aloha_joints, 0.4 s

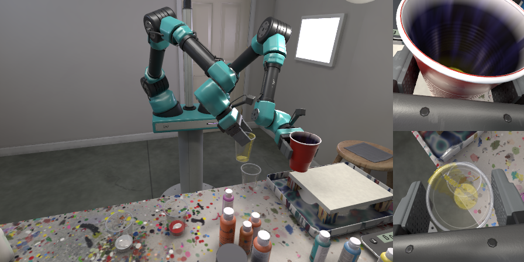R joints -24 50 84 28 25 111, 697 102 227, 28 63 -72, 92 -40 1, 68. L joints 1 46 106 1 -52 159, 777 271 192, 98 -3 -17, -4 -100 -1, 77. Camera 1358 -173 571, -90 14 -42, 16 99 -1
[0.014, 0.810, 1.853, 0.017, -0.916, 2.772, 0.82, -0.423, 0.866, 1.465, 0.492, 0.438, 1.939, 0.72]

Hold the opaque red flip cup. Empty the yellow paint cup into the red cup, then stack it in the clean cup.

[0.136, 0.828, 1.759, 0.027, -0.887, 2.760, 0.81, -0.427, 0.868, 1.467, 0.504, 0.427, 1.947, 0.70]
